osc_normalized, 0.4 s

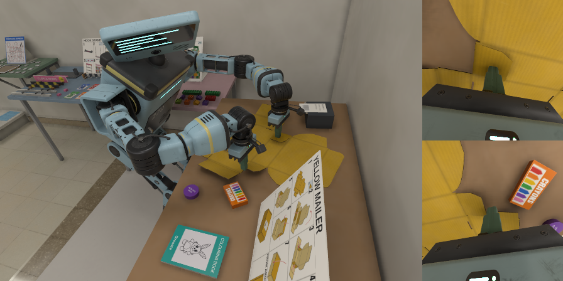R 573 -187 63, 1 1 -100, -22 -98 -1, 0. L 634 88 21, 0 0 -100, -23 -97 0, 0. Base. Camera 814 -809 720, -40 68 -62, 90 42 -12

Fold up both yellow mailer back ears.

[0.016, 0.069, -0.155, 0.000, 0.000, 0.000, 0.99, 0.000, 0.000, 0.000, 0.000, 0.000, 0.000, 0.99, 0.000, 0.000, 0.000]
